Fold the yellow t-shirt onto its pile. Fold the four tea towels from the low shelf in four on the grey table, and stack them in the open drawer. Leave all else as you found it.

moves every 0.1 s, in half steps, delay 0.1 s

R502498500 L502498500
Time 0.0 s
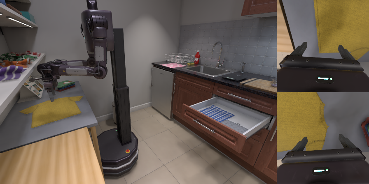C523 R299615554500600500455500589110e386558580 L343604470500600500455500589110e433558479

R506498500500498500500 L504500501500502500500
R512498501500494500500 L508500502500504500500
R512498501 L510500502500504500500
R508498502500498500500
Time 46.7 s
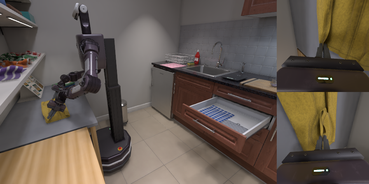C523 R300635531450579465435439455003e379586622 L332640457446576463562565543003e431565431

R509516506496500507500 L503504503494498509500
R505514503497500505500 L503504503494500507500
R503512503497500503500 L501504502497500505500
R501508502497500503500 L500502500497500503500e490502499
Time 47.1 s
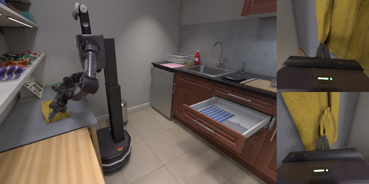C523 R301639532446575463438434457003e381584626 L333641457442571460559570540003e428566431

R501506502 L502500500497500503500
R501502502500500502500 L502500500
L501500502
R502498500
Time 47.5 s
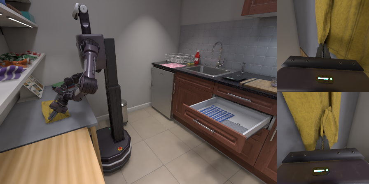C523 R301640532445574462439433458003e381584626 L333641457441569459557572539003e426567431

hold
hold
hold
R500500500
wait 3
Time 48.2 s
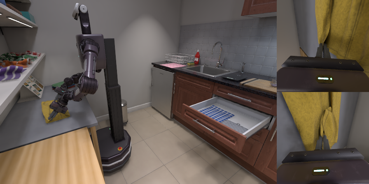C523 R301640532445574462439433458003e381584626 L333641457441569459557572539003e426567431

R502500500500500500510
R502500500500500500504
R502498500500500500507 L500498500500500500510
L500498500500500500506
hold
R500500502500500502497
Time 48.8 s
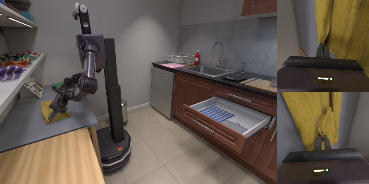C523 R301640531445574462439433458004e381584626 L333641457441570459557572539008e426567431

hold
hold
R502498500500500500509
hold
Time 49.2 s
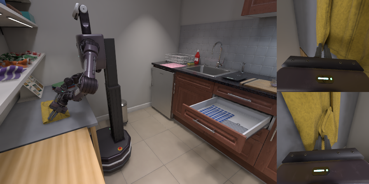C523 R301640532444574462439433458007e381584626 L333641457441570459557572539007e426567431

hold
R501500502
hold
hold
R502498500500500500506 L501498502500500500507
